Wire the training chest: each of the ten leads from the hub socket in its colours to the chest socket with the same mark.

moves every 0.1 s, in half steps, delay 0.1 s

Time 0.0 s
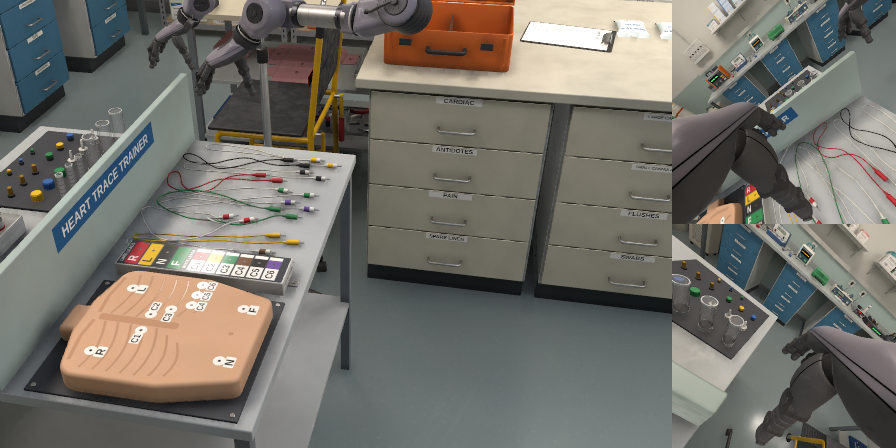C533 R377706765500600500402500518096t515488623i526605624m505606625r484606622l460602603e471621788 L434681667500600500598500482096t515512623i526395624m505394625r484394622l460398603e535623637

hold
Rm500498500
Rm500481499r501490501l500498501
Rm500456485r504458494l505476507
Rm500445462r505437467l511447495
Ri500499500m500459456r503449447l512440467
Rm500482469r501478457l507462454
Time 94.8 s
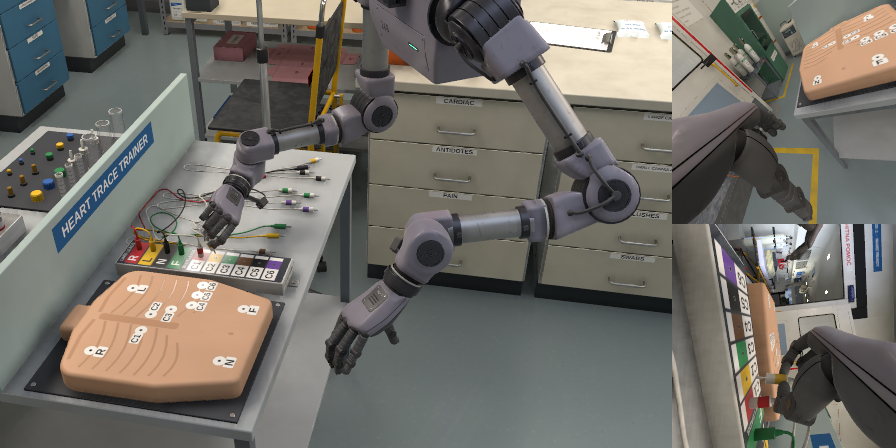C533 R427738589435561455531467411001t515534608i522555609m505545562r488543556l472541551e520690660 L513723492500600500591500541096t515512623i526395624m505394625r484394622l460398603e614665523

hold
R504506502504498504500
R506512502508498505500
R504514498
R498512494
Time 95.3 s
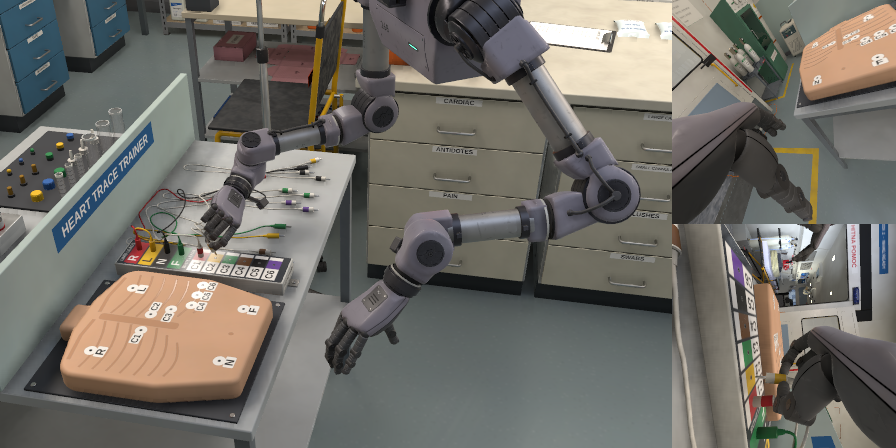C533 R428740589434561456533471410001t516534608i522555609m505545562r488543556l472541551e521690659 L513723492500600500591500541096t515512623i526395624m505394625r484394622l460398603e614665523

R494508494
R496506494
R502504498
R508502503
R511502507
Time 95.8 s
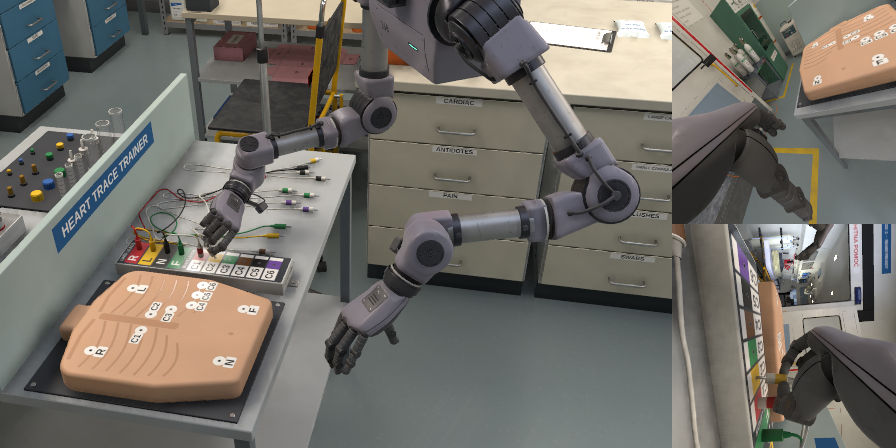C533 R427742588434562456533471410001t515534608i522555609m505545562r488543556l472541551e520690658 L513723492500600500591500541096t515512623i526395624m505394625r484394622l460398603e614665523

R511502507
R512504507t503508496i499493496
R512504507t504510496i499492496
R508502505t504511495i499490495
Rt504512494i499489494
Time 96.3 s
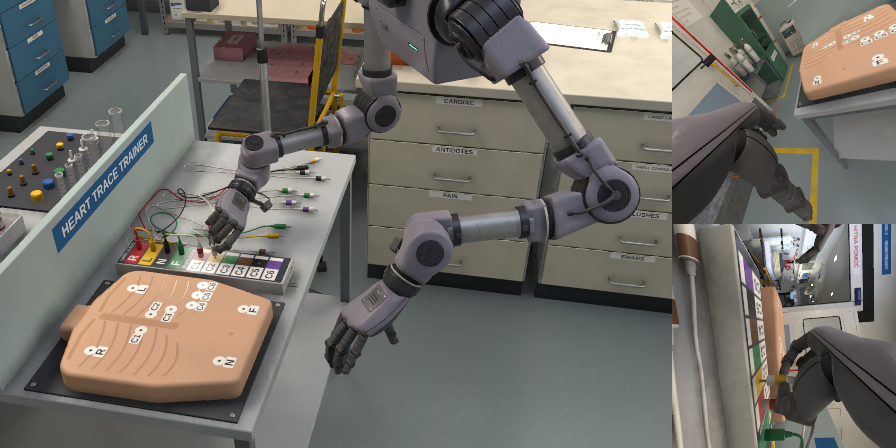C533 R430742590434561456533471410001t515534608i522555609m505545562r488543556l472541551e522690660 L513724492500600500591500541096t515512623i526395624m505394625r484394622l460398603e614665523

Rt505514493i499488493
R502502500i499488492
hold
hold
hold
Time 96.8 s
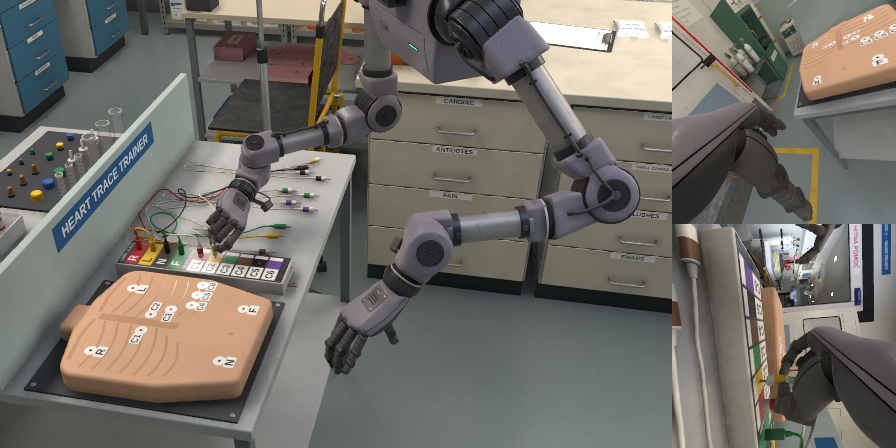C533 R430742590434561456533471410001t515534608i522555609m505545562r488543556l472541551e523690660 L513723492500600500591500541096t515512623i526395624m505394625r484394622l460398603e614665523

R502506500
R502510502t506521488i499482487m500500501r500500501l500500501
R502518504496500496500t507527483i498477482
R502522506494500494500t508527482
R503524508492500495500t508527482i498476481
R503526510492500495500t507526483m500500499r500500499l500500499
